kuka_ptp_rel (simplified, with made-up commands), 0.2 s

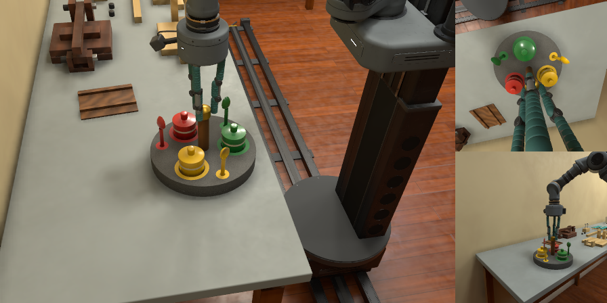R joints -36 12 36 90 -17 63 155, 560 254 1032, 0 0 -100, -52 86 0, 33. Torso joints 849. Base. Camera 677 1046 1647, -16 -72 -68, -98 19 3

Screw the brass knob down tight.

PTP_REL {A1 0.02, A2 -0.10, A3 -0.20, A4 0.06, A5 -0.09, A6 0.15, A7 0.24}
GRIP(29.2)
